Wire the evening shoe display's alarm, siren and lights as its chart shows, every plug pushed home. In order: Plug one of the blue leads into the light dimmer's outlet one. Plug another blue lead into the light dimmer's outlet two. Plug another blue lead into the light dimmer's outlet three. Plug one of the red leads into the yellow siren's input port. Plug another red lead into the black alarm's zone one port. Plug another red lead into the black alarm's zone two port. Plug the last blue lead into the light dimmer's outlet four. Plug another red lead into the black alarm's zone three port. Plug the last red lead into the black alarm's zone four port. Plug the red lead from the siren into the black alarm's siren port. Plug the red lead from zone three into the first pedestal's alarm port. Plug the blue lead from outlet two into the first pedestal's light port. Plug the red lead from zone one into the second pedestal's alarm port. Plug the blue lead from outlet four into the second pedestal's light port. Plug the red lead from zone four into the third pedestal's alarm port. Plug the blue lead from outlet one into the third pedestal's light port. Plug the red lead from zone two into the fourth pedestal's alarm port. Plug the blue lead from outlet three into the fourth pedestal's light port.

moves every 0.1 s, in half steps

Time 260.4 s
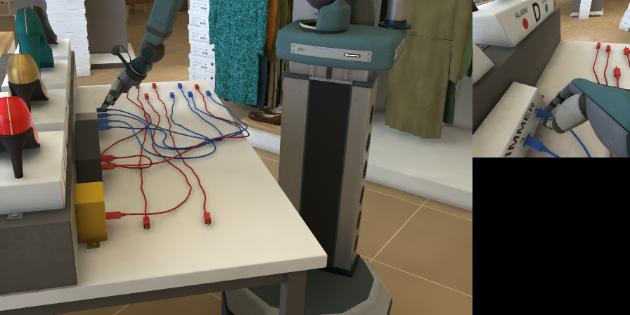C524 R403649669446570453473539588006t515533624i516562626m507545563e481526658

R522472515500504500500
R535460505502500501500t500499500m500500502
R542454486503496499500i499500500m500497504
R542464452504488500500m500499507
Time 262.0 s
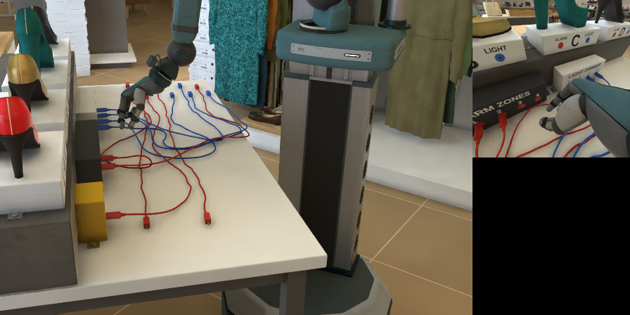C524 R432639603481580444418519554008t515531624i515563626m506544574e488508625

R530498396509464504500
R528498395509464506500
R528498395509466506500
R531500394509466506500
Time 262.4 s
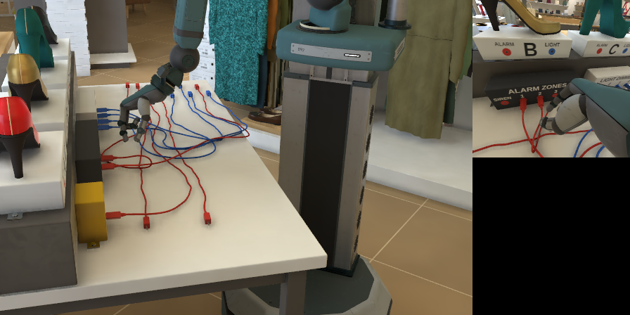C524 R439639582493584446406512531008t515531624i515563626m506544574e492508613

R532498392508466507500
R532498390506466507500
R534500391507466505500
R533500393506468507500
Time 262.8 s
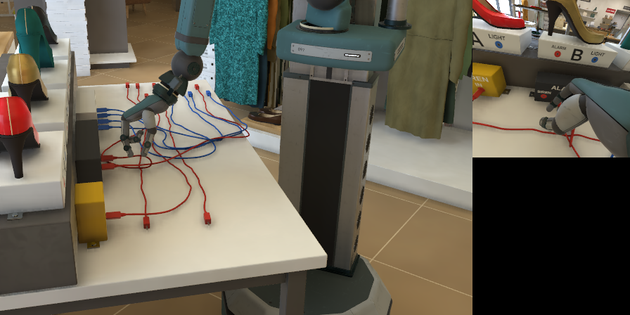C524 R446639559502587451400506507008t515531624i515563626m506544574e496509602

R533500393506468507500
R533504393506468507500
R533508395504472506500
R531516411502476505500
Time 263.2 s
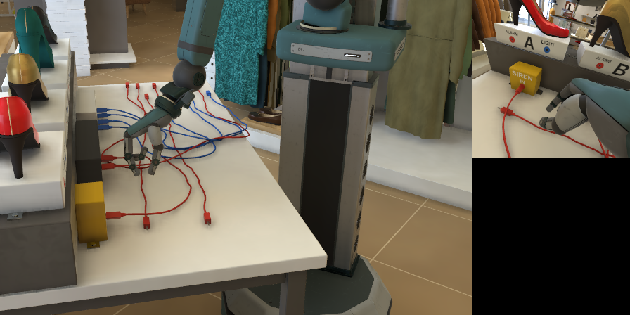C524 R453640537508589456401502485008t515531624i515563626m506544574e501512591

R524520432502482505500
R518522455501488503500
R511520472499494502500
R507514483499496502500
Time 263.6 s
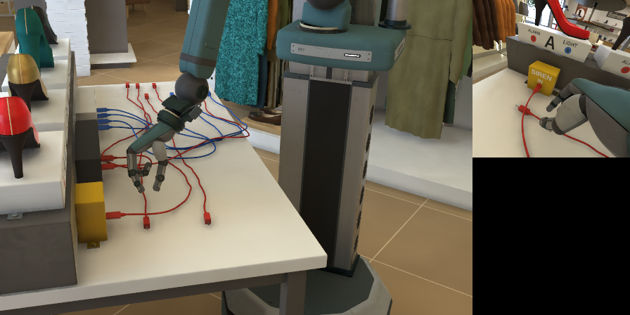C524 R456645528510590458403500477008t515531624i515563626m506544574e503518585

R504508491500498500500
hold
hold
hold
R495510496
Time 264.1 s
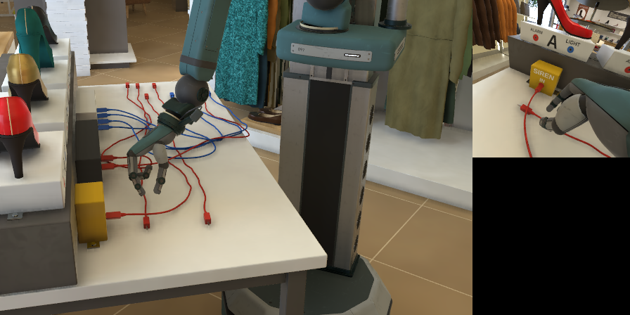C524 R456646528510590458403500476008t515531624i515563626m506544574e503519584

R490524492
R488538491
R488546491
R491536494
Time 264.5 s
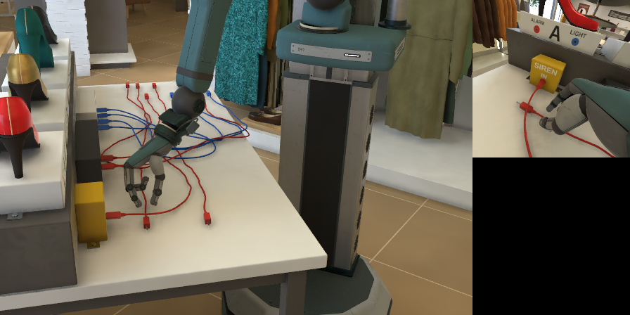C524 R454653526510590458403500476008t515531624i515563626m506544574e501526582

R496522499
R499512502
hold
Rt499500500
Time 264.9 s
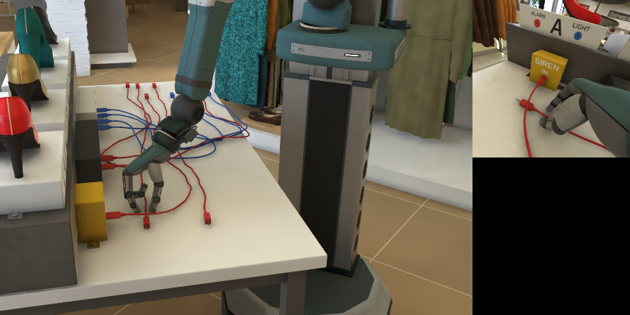C524 R453656525510590458403500476007t516531624i515562626m506544574e500529581

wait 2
Rt499504500i500494500
hold
Rt500505500i501493499
R502506501t500504500i501492499
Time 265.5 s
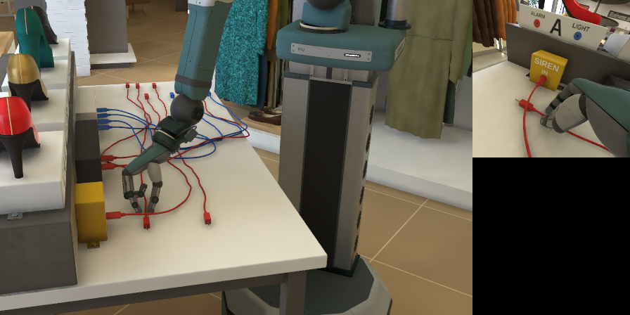C524 R453656525510590458403500476002t516534624i516557626m506544575e500529581

Rt500504500i501494500
Rt499504500
Rt499505500i501495499
Rt499506500i501495499
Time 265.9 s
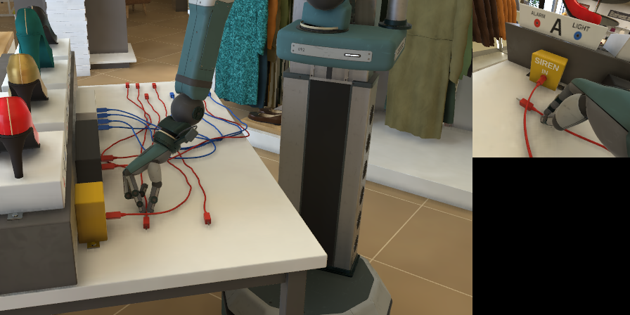C524 R454656525510590458403500476000t516537625i517551626m506544575e500529581

R497504503t499507500
R496504509502500501500t499508499
R493504517504500501500t499509498
R492504525504500501500t498508497i500497499m500500499
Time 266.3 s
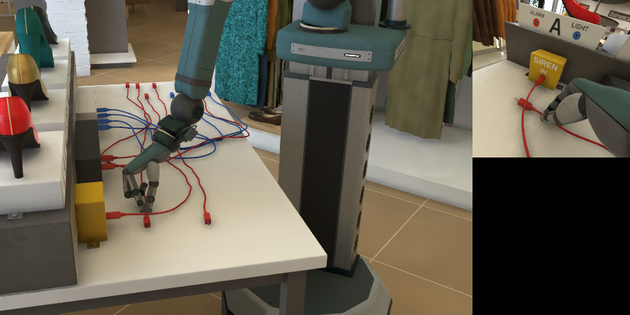C524 R453656527510591459403500476000t517540626i517551625m506544575e500528582

R492504531506500502500t499513495i501489496m500500497
R493504534506500500500t500518493i503483493
R493502534506500500500t500518492i504482492m500500497
R493502534506500500500m500500497
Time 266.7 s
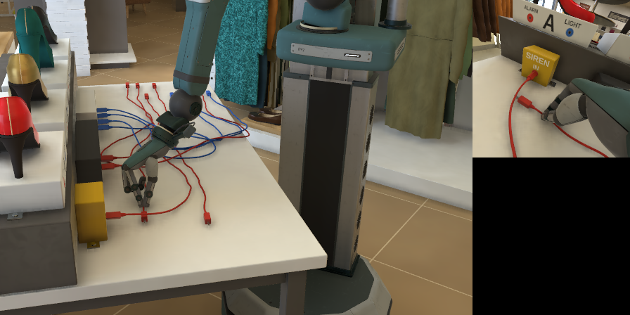C524 R452656533509592462403500476000t517542625i517551626m506544571e498527584

R493502529506500502500m500500497
R494502521504500501500m500500497
R497502514m500500497
R499502508m500500497
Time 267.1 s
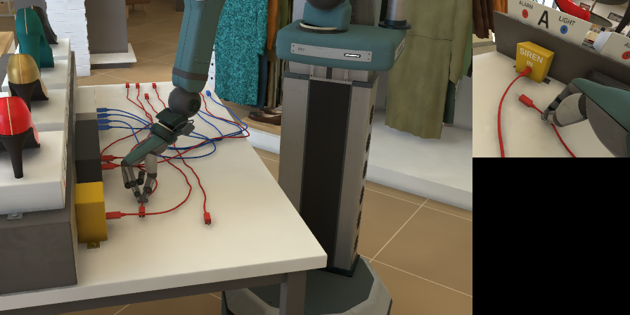C524 R450656538508593464403499476000t517542624i517551625m506544568e497526586

Rm500500497
Rm500500497
hold
Rt499515494i503485494
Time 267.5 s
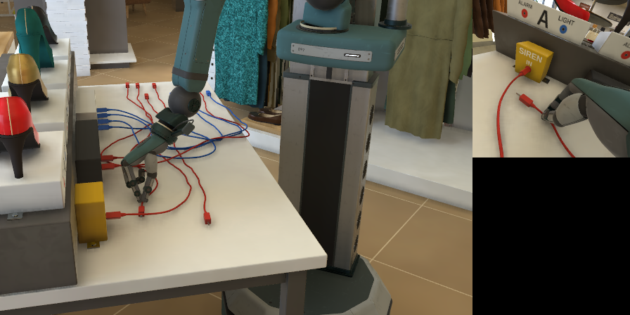C524 R450656538508593464403499476000t517542624i517551625m506544564e497526586

R499500502t499504498i501496498m500500504
Rt498491500i499509500m500501507
Rt498487500i497513500m500501508
R501492503t498486500i498514500m500500506
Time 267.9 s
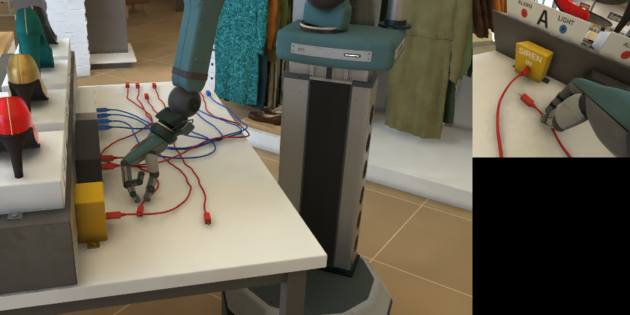C524 R450656538508593464403500476004t516534624i516560625m506545571e497526587

R501480503498502499500t498488500i499507500m500500502
R500474500494506500500t499495500m500500501
R500476500487512499500t500500501m500499501
R503482499482516497500t500502500
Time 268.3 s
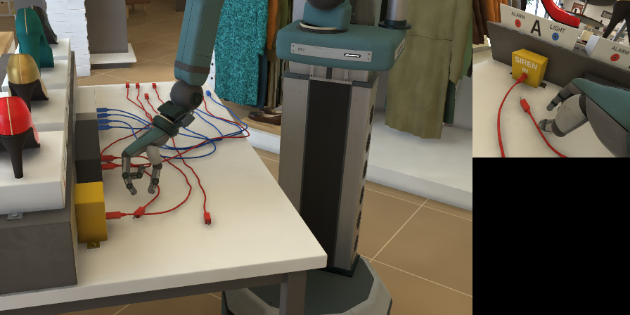C524 R450651538506590458402499483013t515527625i516565625m506544574e498522588

R502486494480518496500
R503490493479516498500
R504494491481512499500
R504500491486510499500
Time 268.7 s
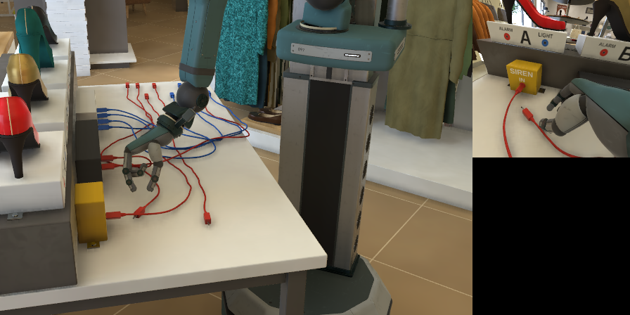C524 R451648536503583445400499494011t515529624i516565625m506543574e498522587

R503502493490506498500
R502502494494504498500
R501500496496502499500
hold
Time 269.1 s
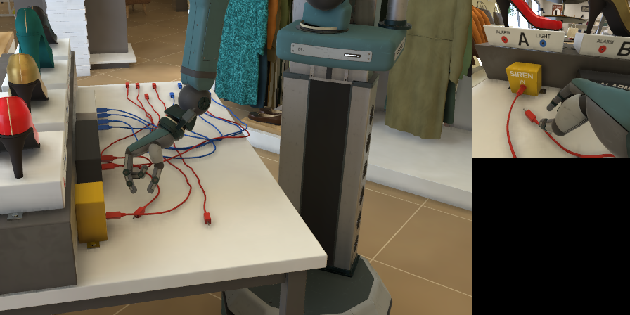C524 R451649535502581441400500496011t515529624i516565625m506543574e498524586

hold
hold
R501500496497504497500
R505500493494506493500
R507500492491510490500
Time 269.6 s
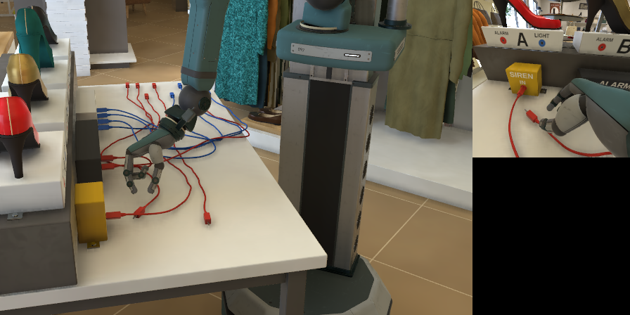C524 R452649534503579439400502499011t515529624i516565625m506543574e498524586

R509500495487512489500
R510500495486514486500
R509502493487516484500
R507500492488514487500
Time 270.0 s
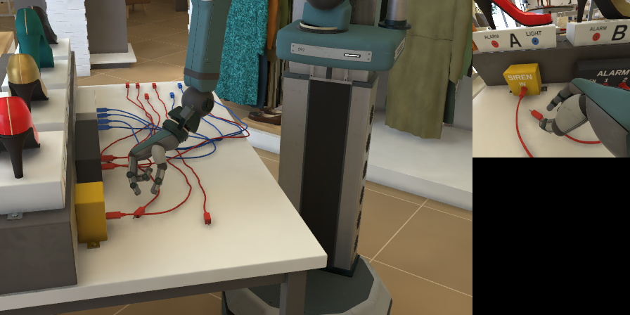C524 R454648532504573431401513508011t515529624i516565625m506543574e499524585

R507500494491510490500
R506500496494508493500
R506500496496506494500
hold
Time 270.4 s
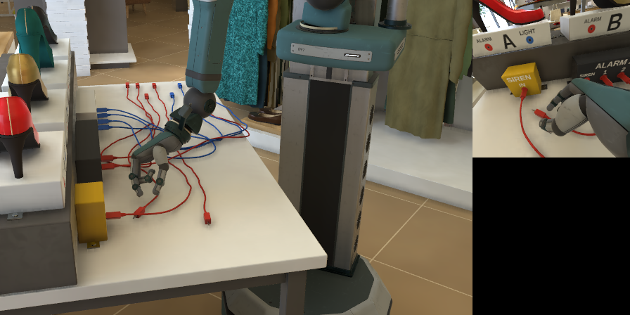C524 R455648531504568427403520514011t515529624i516565625m506543574e500524584

R503500499498502499500
hold
R501500498500500500500
hold
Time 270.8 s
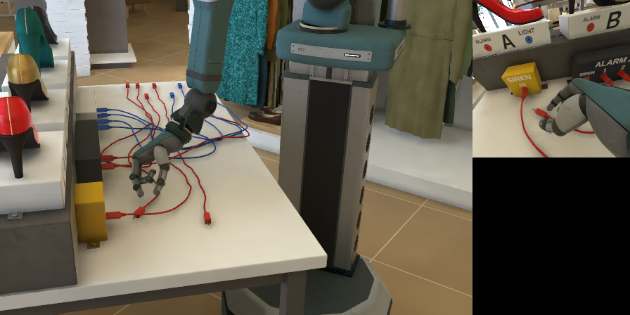C524 R455648531504568427403521514011t515529624i516565625m506543574e500524584

R500500500
R498502499t500499500i499501500
R488516487503498499500
R478530474i500501500
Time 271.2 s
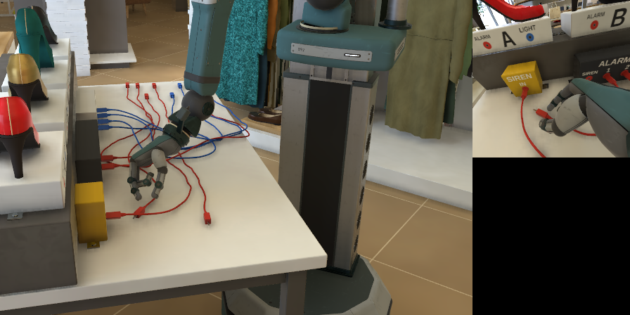C524 R454651529505569427403521513012t515528624i515565625m506543574e499526583

R480532475503498499500
R487526484
R495516491
R497510497
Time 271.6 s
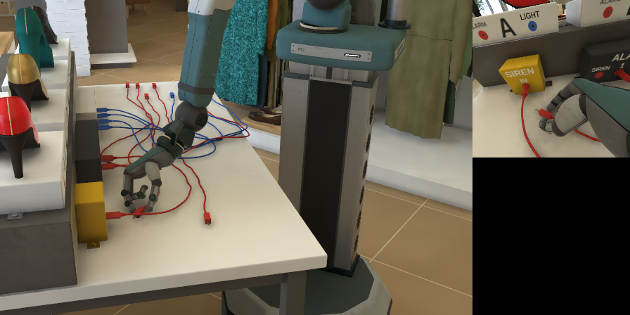C524 R451655525506569428403521513012t515528624i516565625m506543574e498532582

hold
R500504500
Ri499503501
Ri499504501
Rt500505500i499499501
Ri499498500
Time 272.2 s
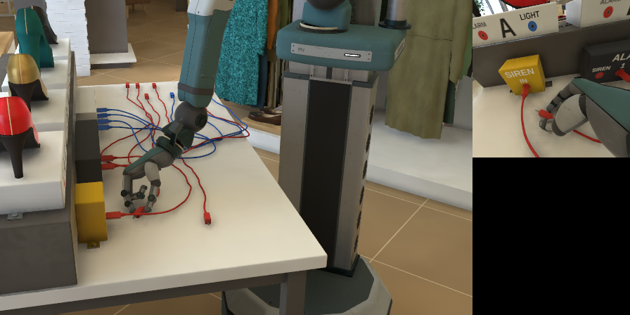C524 R451655525505569428403521513008t515530624i516563625m506543574e498532582

Ri500497500
Rt500504500i500496500
Rt500504500
Rt500499500i500501500
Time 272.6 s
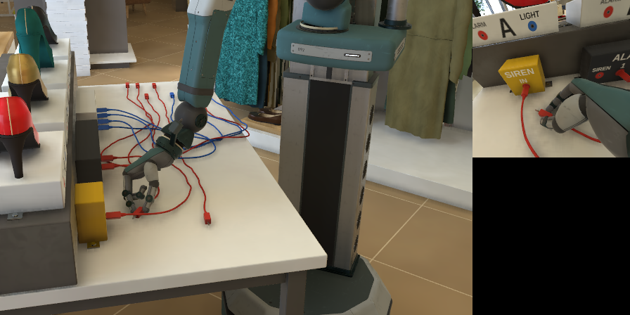C524 R451656525505569428403521513004t515533625i516560626m506543574e498532582

Rt501505498i501495498m500500499
Rt501512496i502489496m500500497
R502498501t501516494i502485494
R500482500t500510497i501491497m500500497
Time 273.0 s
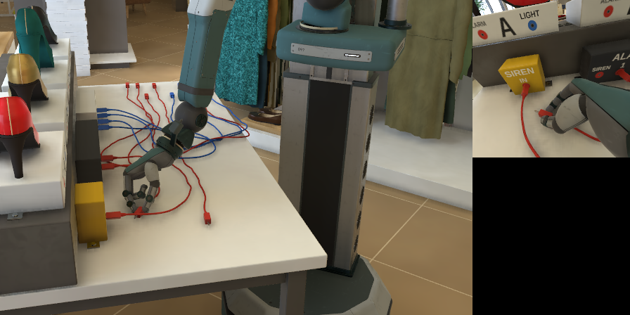C524 R451655525506569428403521513001t515535623i516558625m506544571e498532582

R501462503t501505499i501495499m500500497
R503446519497506497500t501504499m500500497
R506442539495514490500m500500497
R510452562492522486500t501507499i501492498m500500497
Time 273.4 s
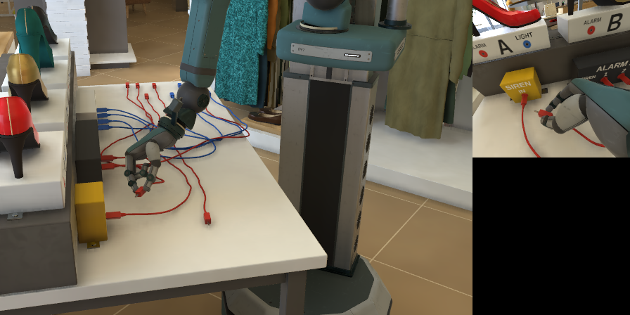C524 R452644531503567426405526519002t515534624i516559625m507544568e500522585

R512466578491526484500t501509498i501491497m500500497
R511478582489528483500t501510497i501489496m500500497
R508486578489530483500t501512496i502488495m500500497
R504494572489530485500t501514495i502487495m500501498
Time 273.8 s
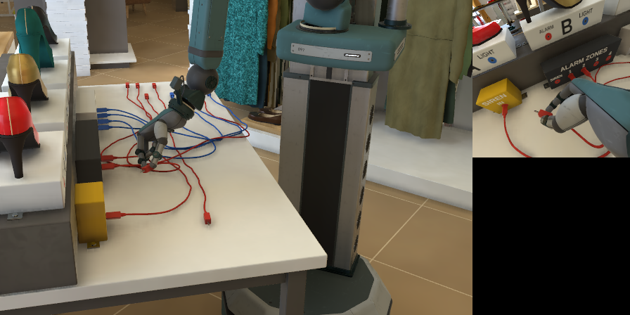C524 R454639549494561421416539536001t515535624i516558625m507544564e499513592

R500496571491528486500t502515494i503485494m500501498
R494498569491528486500t501512496i502488496
R491498565491530486500t501510497i502489496
R490502565490530487500t501508498i501491497
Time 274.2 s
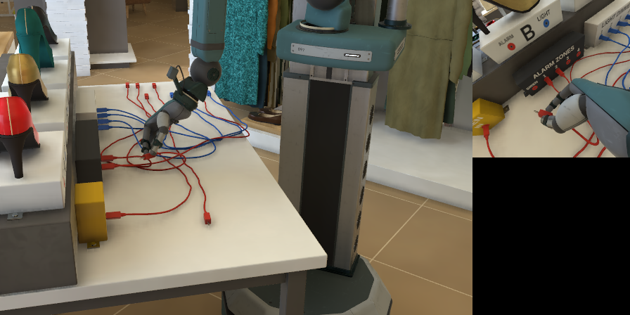C524 R452639563483556419430551550002t515535624i516558625m507545563e497510599

R488502564490530487500t501505499i501494498
R484502562490532487500
R481504564490532487500
R480506563489532489500
